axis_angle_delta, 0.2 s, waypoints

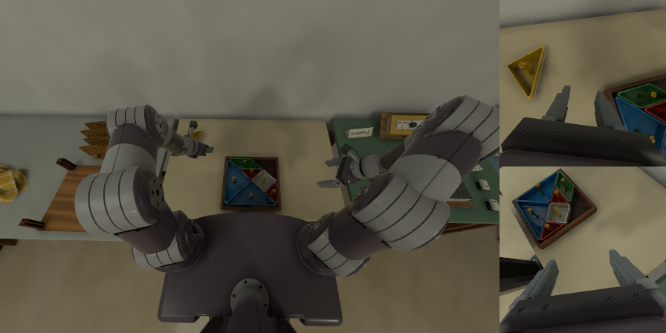R 342 -292 172, 26 51 -82, 89 -45 0, 94. L 498 215 111, 52 -24 -82, -41 -91 1, 46. Base. Camera 7 1 835, 48 1 -88, 2 -100 0

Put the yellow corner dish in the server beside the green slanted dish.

right position: 0.0 0.0 0.0
left position: 3.3 3.5 0.0; rotation: 0.06 0.01 1.00 9.5
base: 0.0 0.0 0.0
